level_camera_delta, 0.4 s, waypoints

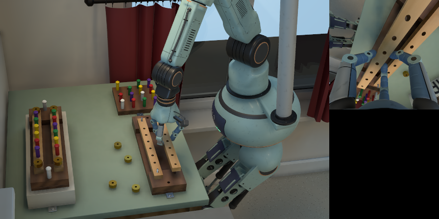R 56 1081 1324, 1 100 0, -98 1 -21, 32, tips 0 -28 147, 19 11 145, -19 11 145. Base. Camera 1155, 3 59 81, 100 -5 0

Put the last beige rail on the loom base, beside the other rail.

R500510500500500500485t500509497i499495499m501495499 B500500500
